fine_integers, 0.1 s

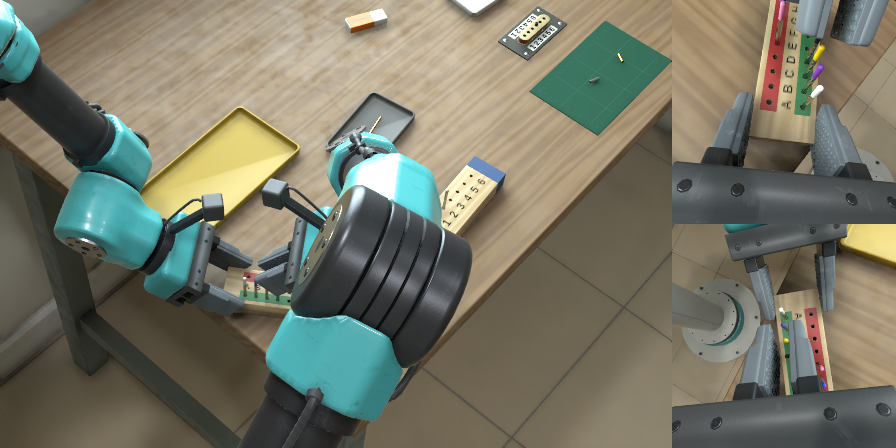R 564 4 880, -32 63 -71, 89 45 -1, 12. L 551 58 826, 37 -73 -57, -89 -45 -1, 50. Camera -20 -405 2002, 50 28 -82, 55 -83 5
56397,382,87976,-12714,-20553,-5163,1209,55131,5827,82579,20579,-12777,10873,4977

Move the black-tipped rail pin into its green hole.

56398,396,87978,-12718,-20578,-5164,1750,55131,5842,82568,20581,-12778,10888,3995
